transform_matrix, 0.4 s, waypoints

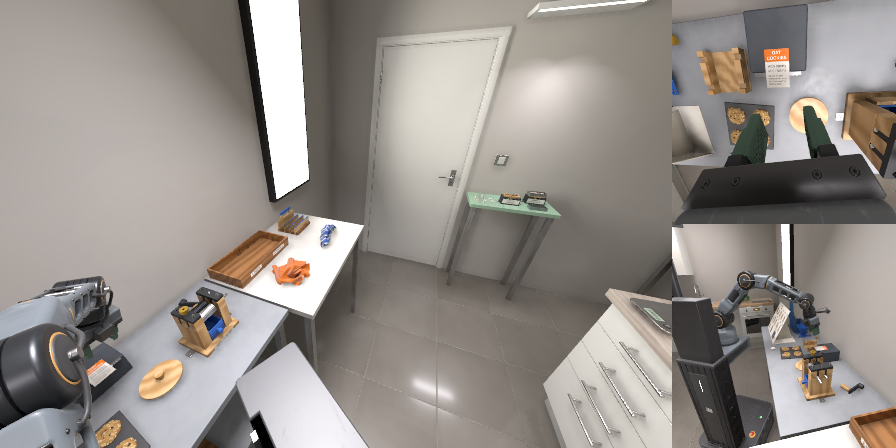R 129 -579 216, 22 -21 -95, -81 -58 -6, 46. Base. Head -130 29. Camera -118 96 772, -56 -67 -49, -77 64 0
matrix: 0.535 -0.815 0.224 0.129 -0.788 -0.576 -0.214 -0.579 0.304 -0.062 -0.951 0.216; gripper: 0.046
base: 0.000 0.000 0.000
head: -2.265 0.509

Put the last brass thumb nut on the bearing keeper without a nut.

matrix: 0.568 -0.735 0.369 0.234 -0.673 -0.673 -0.305 -0.569 0.473 -0.075 -0.878 0.212
